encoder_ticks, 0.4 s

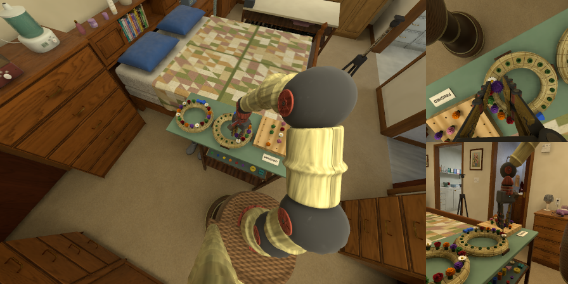R joints -21 12 32 101 -1 35 55, 504 180 933, 0 -1 -100, 55 83 -1, 29. Torso joints 246. Base. Camera 37 211 1717, 43 12 -89, 26 -97 0
1811,2187,2412,3197,2040,2444,2671,29,246,0,0,2048

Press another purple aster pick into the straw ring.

1787,2187,2420,3205,2050,2427,2702,23,246,0,0,2048
